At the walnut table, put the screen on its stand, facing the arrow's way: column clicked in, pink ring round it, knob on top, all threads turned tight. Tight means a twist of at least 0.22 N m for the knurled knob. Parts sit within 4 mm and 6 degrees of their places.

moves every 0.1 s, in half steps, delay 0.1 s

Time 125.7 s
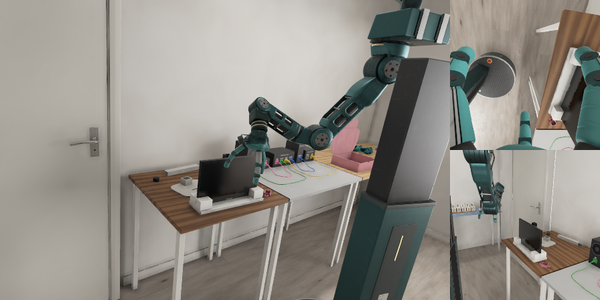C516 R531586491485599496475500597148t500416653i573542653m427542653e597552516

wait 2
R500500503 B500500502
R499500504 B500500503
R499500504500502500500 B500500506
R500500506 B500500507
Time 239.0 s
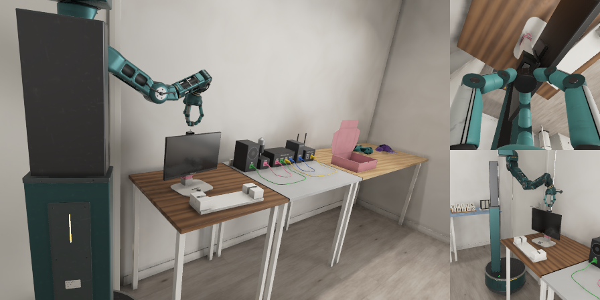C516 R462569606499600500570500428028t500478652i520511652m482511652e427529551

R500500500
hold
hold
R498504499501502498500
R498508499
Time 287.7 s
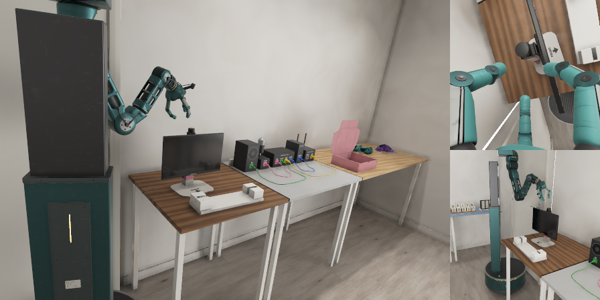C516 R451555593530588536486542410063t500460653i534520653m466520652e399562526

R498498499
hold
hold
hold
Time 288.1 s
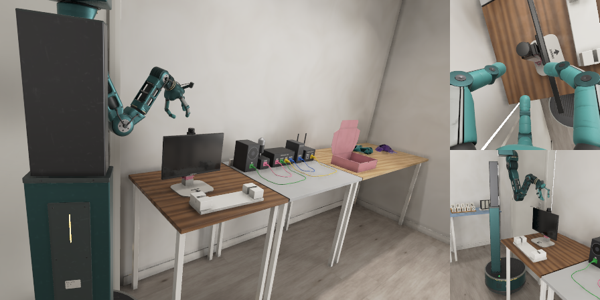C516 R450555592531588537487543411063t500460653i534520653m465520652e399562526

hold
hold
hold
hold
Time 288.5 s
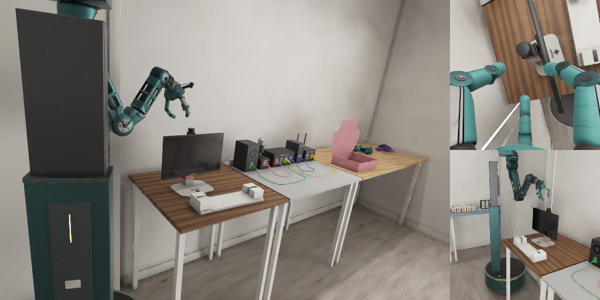C516 R450555592531588537487543410063t500460653i534520653m465520652e399562526

hold
hold
hold
hold
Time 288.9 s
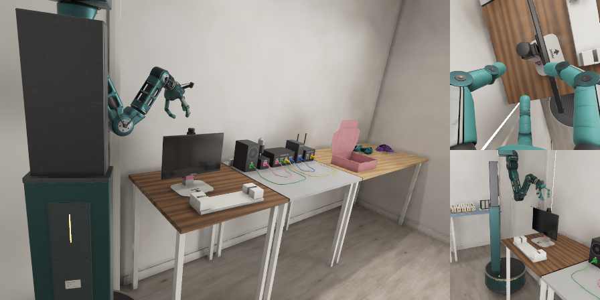C516 R450555592531588537487543410063t500460653i534520653m465520652e399562526

done
